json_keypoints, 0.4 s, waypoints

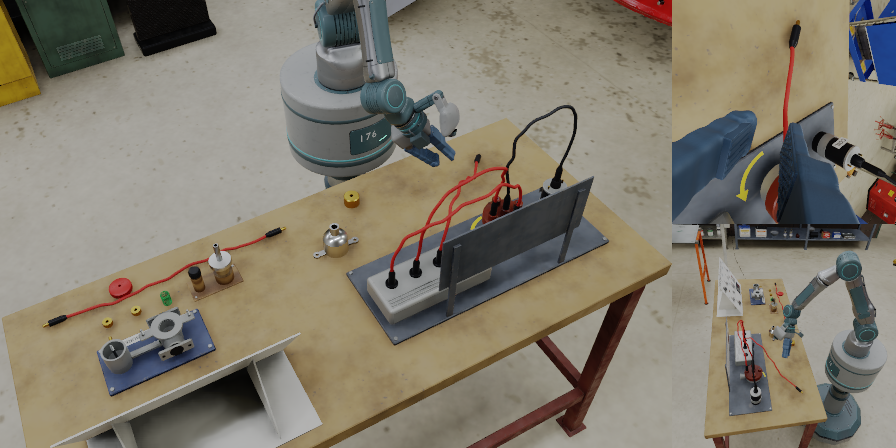R 495 -16 144, 26 57 -78, 52 60 61, 25. Base. Camera 1378 -853 1212, -59 34 -73, 56 83 -6
{"arm": {"points": [463.5, -83.8, 237.8, 483.7, -29.2, 130.5, 506.8, -2.3, 157.9]}, "base": [0.0, 0.0, 0.000]}

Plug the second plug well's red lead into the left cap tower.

{"arm": {"points": [481.5, -10.6, 214.0, 456.5, 46.4, 109.0, 489.7, 72.1, 124.5]}}
